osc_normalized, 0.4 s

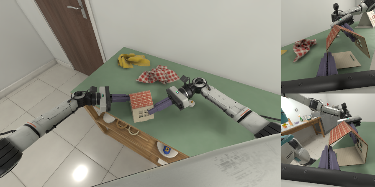R 396 -131 860, -13 94 -32, 93 0 -37, 2. L 515 -61 834, 0 -96 -27, -100 0 0, 2. Base. Head -14 52. Camera 143 -18 1348, 60 -15 -79, -24 -97 0

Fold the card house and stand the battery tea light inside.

[0.084, -0.001, -0.105, -0.007, -0.454, 0.000, 1.00, 0.000, 0.000, 0.000, 0.000, 0.000, 0.000, 1.00, 0.000, 0.000, 0.000, 0.000, 0.000]
